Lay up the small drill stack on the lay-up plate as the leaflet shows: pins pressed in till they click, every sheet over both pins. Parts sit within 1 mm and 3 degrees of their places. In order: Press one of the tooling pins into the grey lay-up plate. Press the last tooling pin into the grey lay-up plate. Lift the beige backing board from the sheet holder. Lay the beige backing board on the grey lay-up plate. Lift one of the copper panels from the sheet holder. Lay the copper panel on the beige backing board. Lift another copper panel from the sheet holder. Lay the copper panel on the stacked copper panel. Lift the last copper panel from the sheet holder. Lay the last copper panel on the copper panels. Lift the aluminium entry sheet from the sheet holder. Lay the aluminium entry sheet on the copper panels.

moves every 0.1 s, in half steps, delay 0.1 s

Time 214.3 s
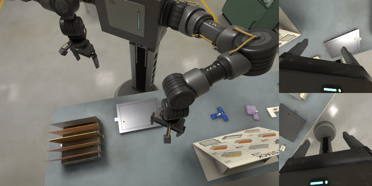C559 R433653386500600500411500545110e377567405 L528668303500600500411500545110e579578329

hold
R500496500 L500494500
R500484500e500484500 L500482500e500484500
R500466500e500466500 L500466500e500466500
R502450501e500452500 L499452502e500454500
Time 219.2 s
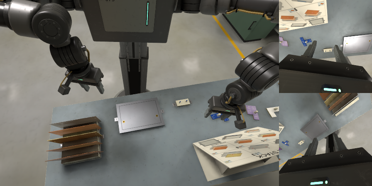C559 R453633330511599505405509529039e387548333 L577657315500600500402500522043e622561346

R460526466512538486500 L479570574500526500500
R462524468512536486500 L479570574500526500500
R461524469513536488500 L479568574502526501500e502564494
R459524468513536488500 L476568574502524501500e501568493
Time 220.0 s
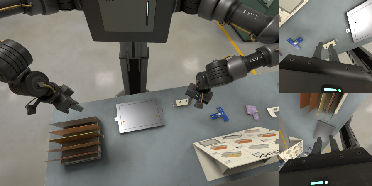C559 R437643316532594513434513574026e364564342 L568686345500600500416500555022e621586342

R459524468519534490500 L478568573500524500500e488590498
R459524468519534490500 L479568568500524500500e482588500
R460524466519534490500 L484568560500522500500e482576503
R460524466522534490500 L489562541500514500500e491560508
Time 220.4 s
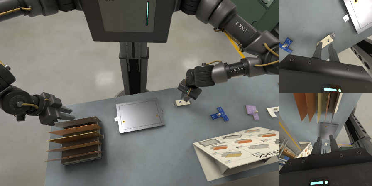C559 R428648310543589516454506589026e359571345 L564700359500600500427500568022e617604342

R460522466523532491500 L495554522500506500500
R459522468523532491500 L496540507
R459524468523530491500 L499524502
R462522471522530492500 L500510500
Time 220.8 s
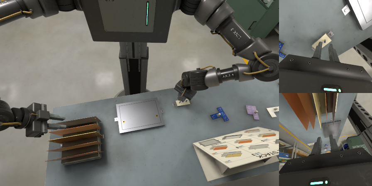C559 R420653303552583520475493597026e359576345 L563708361501600500429501570022e617611344

R466520472521526494500
R476514479515520494500 L500500500
R485508487508512496500
R494502495504506498500
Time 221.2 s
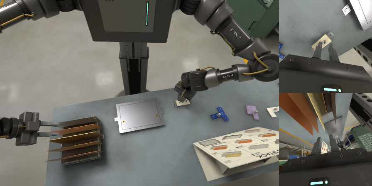C559 R415656298559578521489482598026e360579343 L563709361500600500428500570022e617611344

R498500499
hold
hold
L502506501
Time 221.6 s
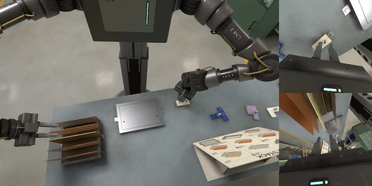C559 R414656298559578521489482598026e360579343 L563709361500600500428500570022e617611344

L503514503
L505524504
L506532502
L505536504
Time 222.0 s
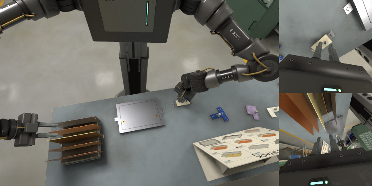C559 R414656298559578521489482598026e360579343 L564713362501600500428501570022e618614346

L502534501
L500524500
L498514499
L500506500
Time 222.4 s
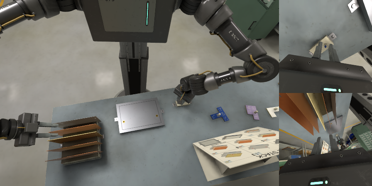C559 R414656298559578521489482598026e360579343 L564719362501600500428500570022e618617348

hold
hold
L500500500500502500478
hold
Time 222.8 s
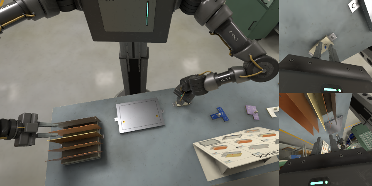C559 R414656298559578521489482598026e360579343 L564719362500600500429500570019e618617349

hold
hold
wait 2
R500500500507508504500 L500494500
R500500500515520507500 L500488500
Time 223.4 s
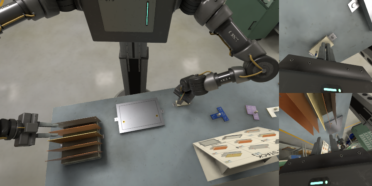C559 R414656298559578521490481598026e360579343 L564719362500600500429500570005e618617348

R500500500528538510500 L500478500
R502500501539554512500 L497468500
R500500500547564516500 L481462494
R500500500550566519500 L461464488e455486448
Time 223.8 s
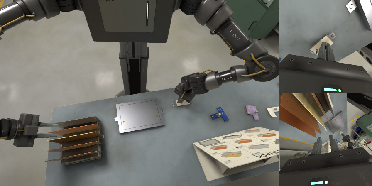C559 R415656298559578521520461590026e360582343 L564714362500600500429500570005e617614346

R500500500553568518500 L431474476e420494424
R498500499553568518500e501500498 L408486467e389500414
R498502499553570518500 L390492460
R497500500553568518500e503496500 L387494460
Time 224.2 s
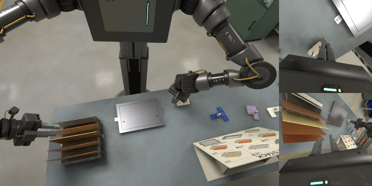C559 R415656298559578521561440552026e360583343 L549709357500600500429500571005e597614331

R499500502551568517500 L388494463
R502498501550568519500e497500500 L390494462
R503500503551568520500e500496500 L389494461
R502500501551568520500 L387494460
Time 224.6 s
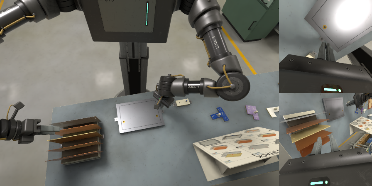C559 R415656298559578521580441495026e360583343 L527708348501600500429501571005e573614322

R500500500553568518500e503498500 L387496460
R498500499551570517500 L389494461e400490489
R500498500553570518500 L387494460e400488494
R502498501551568520500e500498500 L389494461499500502500e405488501
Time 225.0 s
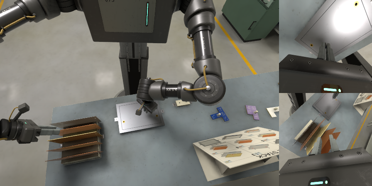C559 R414656298559578521570463439026e360584343 L504707340501600500429500570005e552612319

R500500503551568520500 L390496462e405494507
R500498500550568519500e500492500 L393494462e407494511
R500500500545560515500 L414500469e426496513
R500500500537546513500 L436506477
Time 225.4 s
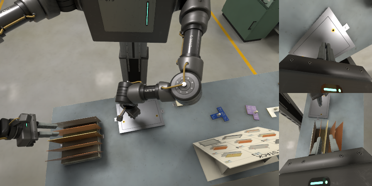C559 R414656298559578521536498407026e360583343 L482706333500600500429500570005e533611321

R502500501522528508500 L466510487
R503500500510514503500 L488510495
R503498500
hold
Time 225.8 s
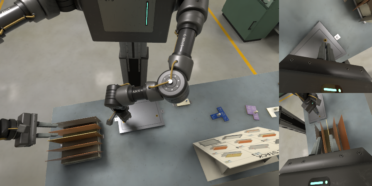C559 R414656298559578521518513402026e360584343 L476708330500600500429500570005e529612322

hold
L500500500
hold
L500504500
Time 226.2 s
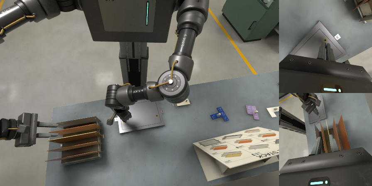C559 R414656298559578521518513402026e360584343 L476708330500600500429500571005e529612322

L502508501
L502518501
L502528501
L500532500
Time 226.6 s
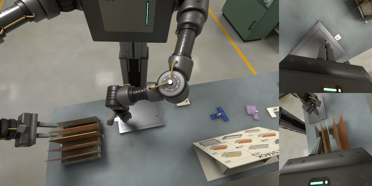C559 R415656298559578521518513402026e360584343 L476711330500600500429500570005e529614323

L501528498
L502520501
L502514501
L502508501
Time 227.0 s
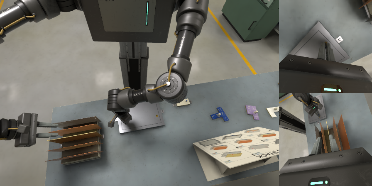C559 R414656298559578521518513402026e360584343 L476716330500600500429500570005e529617324

hold
hold
hold
hold
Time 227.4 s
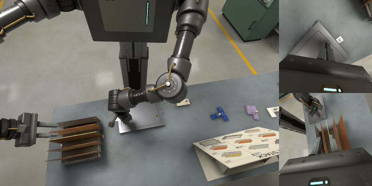C559 R414656298559578521518513402026e360584343 L476717330500600500429500571005e529618325

L500502500
L500506500
L500512500
L500514500
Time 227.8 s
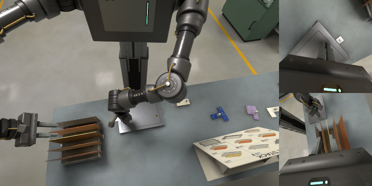C559 R415656298559578521518513402026e360584343 L476717330500600500429500570005e529618325

L500514500
L500514500
L500510500
L500504500
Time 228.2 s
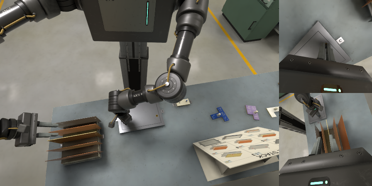C559 R415656298559578521518513402026e360584343 L476718330500600499429501570005e528619325

L500500500
L500498500
hold
hold
L500498500500500500517
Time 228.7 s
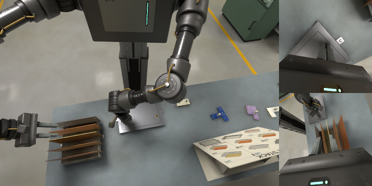C559 R414656298559578521518513402026e360584343 L476718330500600500429500570005e529619325

hold
hold
hold
L500494500
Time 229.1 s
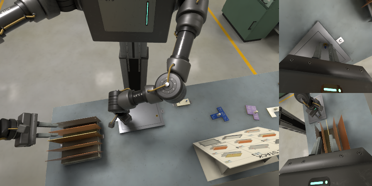C559 R414656298559578521518513402026e360584343 L476718330500600500429500570022e528619325

L500484500
L509472502
L525464508e525474482
L551466517e551474477
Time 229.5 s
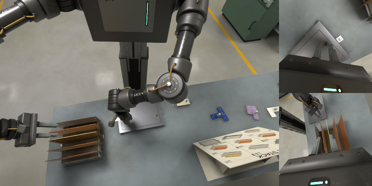C559 R414656298559578521518513402026e360584343 L478713331500600500429500571022e531616323

L582476527e576484478
L602488534e592498484
L611494536e598500489
L612496537e599500495
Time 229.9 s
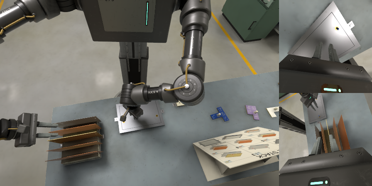C559 R415656298559578521518513402026e360584343 L496710337500600499429500570022e548614320

L613496540e602500500
L611496539e603500506
L611496539e603498511
L612496537e605496518
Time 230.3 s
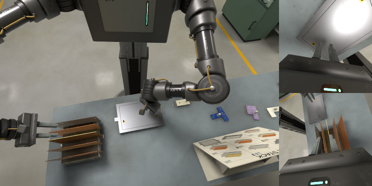C559 R414656298559578521518513402026e360584343 L519709345500600499429500570022e569614321

L612496537e610494525
L612498537e618494534
L612498537e620492544
L614496539
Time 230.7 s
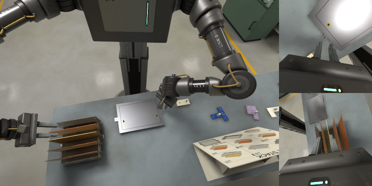C559 R415656298559578521518513402026e360584343 L542708352500600500429500570022e592612328

L612496537
L610496538
L610496538
L597498534
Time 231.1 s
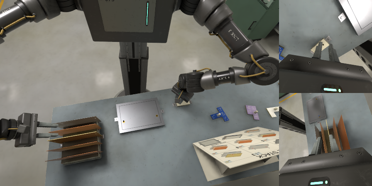C559 R415656298559578521518513402026e360584343 L564707360500600500429500570022e618609345

L575504526
L547508516
L520508507
L504506498
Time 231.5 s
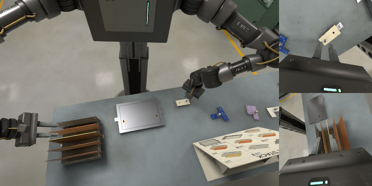C559 R415656298559578521518513402026e360584343 L575708364500600500429500571022e630607358

hold
hold
L500500503
hold
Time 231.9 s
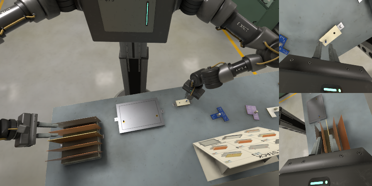C559 R415656298559578521518513402026e360584343 L575709364500600500429500570022e630607358

hold
hold
L498506499e497500495
L500514500e495504496
L499526502
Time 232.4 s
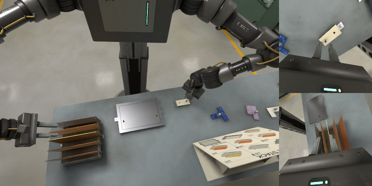C559 R415656298559578521518513402026e360584343 L575710364500600500429500570022e629607357

L500534503
L499534502
L500532500
L500524500
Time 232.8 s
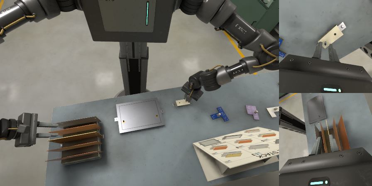C559 R415656298559578521518513402026e360584343 L575716364500600500429500570022e628611358

L500514500
L500506500
hold
hold
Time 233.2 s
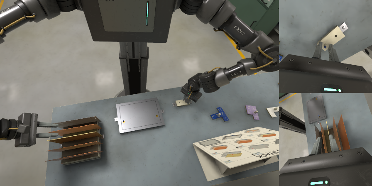C559 R415656298559578521518513402026e360584343 L575719364500600500429500570022e628613358

L500498500500500500478
hold
L500500500
hold
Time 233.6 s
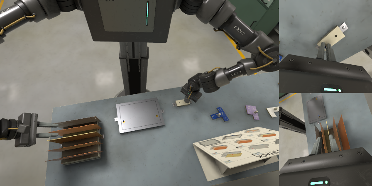C559 R415656298559578521518513402026e360584343 L575719364500600500429500570005e628613358

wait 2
R500508500 L500496500
R500518500 L500490500
R500534500 L500478500
R499546502 L497468500
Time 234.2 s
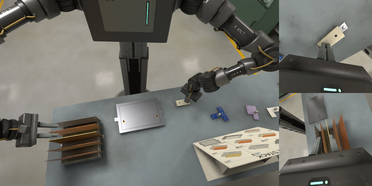C559 R415658298559578521518513402026e361586342 L575718364500600500429500570005e628612358

R499556502 L482462493
R500556500 L463462482
R498550499 L435470466e432498416
R498542499 L411482454e402506396
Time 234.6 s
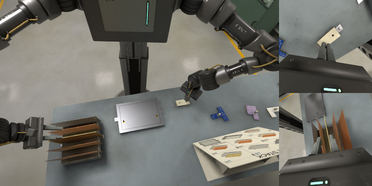C559 R415669298559578521518513402026e363592341 L570710362500600499429500570005e623609350

R497526497 L399490449e386508396
R497514500 L393490447e382504408
R500502500 L394490449e384498420
L394492449e386496433
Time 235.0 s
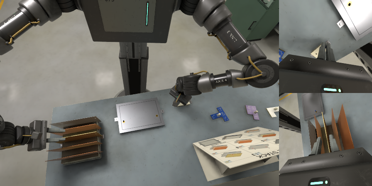C559 R414674298559578521518513402026e364594341 L550708351500600500429500570005e599610331

R502498501 L398492450e395496448
L405494454e406496460
L428502465e430500475
L454508477
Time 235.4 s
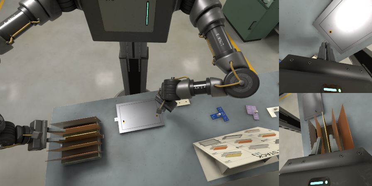C559 R414674298559578521518513402026e364594341 L530707342500600500429500570005e580610322

L479510490
L494508498
hold
hold
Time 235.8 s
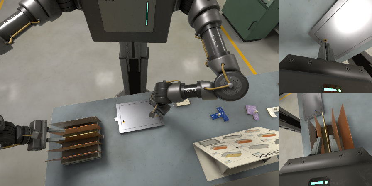C559 R414674298559578521518513402026e364594341 L526708340500600500429500570005e577611322

hold
L500506500
L503512500
L503522500
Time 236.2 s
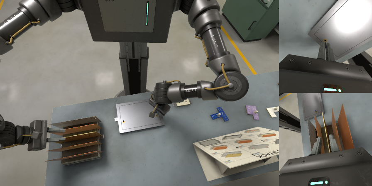C559 R414674298559578521518513402026e364594341 L526709340500600500429500570005e577612322

L503530500
L502530501
L502524501
L500516500
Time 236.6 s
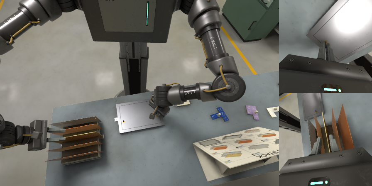C559 R414674298559578521518513402026e364594341 L526715339500600500429500570005e577616324

L500510500
L500506500
hold
hold
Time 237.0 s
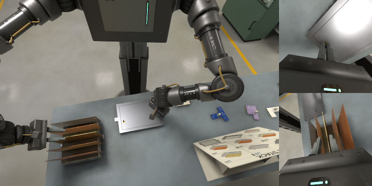C559 R414674298559578521518513402026e364594341 L526716340500600500429501570005e578616324

hold
hold
L503506500
hold
hold
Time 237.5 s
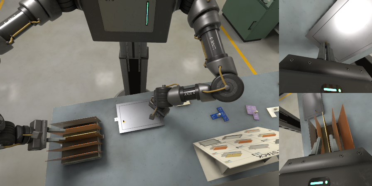C559 R414674298559578521518513402026e364594341 L526716340500600500429500571005e578617324

hold
hold
R502508501 L500504500
R500520503 L501506498
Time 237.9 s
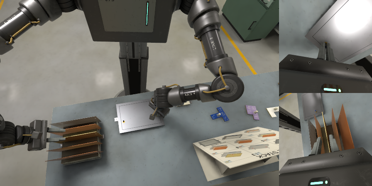C559 R414674298559578521518513402026e364594341 L526716340500600500429500570005e578617324

R500536503 L501510498
R499548504 L501514498
R500554506 L501516498
R500552506499500502500 L501514498
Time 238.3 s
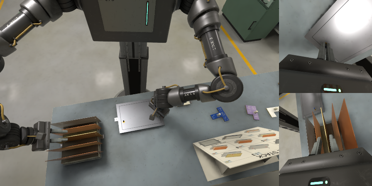C559 R414683299559578521518513402026e365599341 L526718340500600500429500571005e578618324

R500542503 L501508498
R500532503 L501504498
R500518500 L500500500
L500498500
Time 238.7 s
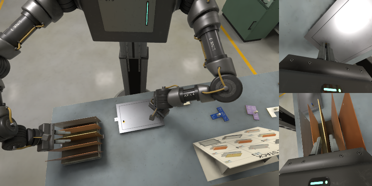C559 R414690300559578521518513402026e367603341 L526718340500600500429500571005e578618325

hold
hold
R499500502500500500474 L500498500500500500529
hold
hold
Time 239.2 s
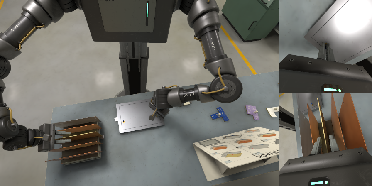C559 R414690300559578521518513402025e367603341 L526718340500600500429500570005e578618325

hold
hold
L500500500
hold
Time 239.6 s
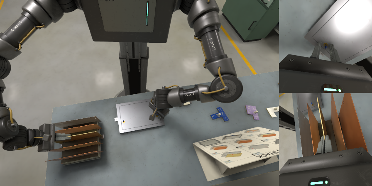C559 R414690300559578521518512402002e367603341 L526718340500600500429500570034e578618324

hold
hold
R502492501 L500490500
R501484498 L500480500
R503468497 L500464500500498503500e508472491
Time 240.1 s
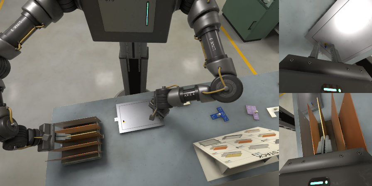C559 R414689300558578521518513402002e366602341 L526716339500600500429500570034e578617324

R504456495 L497456503499498507500e519468493
R512444495 L493458505499494517500e545478506
R521438497 L491466508496490526500e571490521
R533436499 L491476508496488533500e590502536
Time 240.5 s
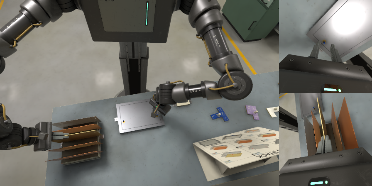C559 R416679299558578521518513402002e364597341 L525708340490599499427493568034e586613325

R540432499 L488480508496488539500
R541432501e496466499 L486482507496488539500
R541430498e500466494 L487480510496488539500
R541430498e502464494 L485480508496488539500
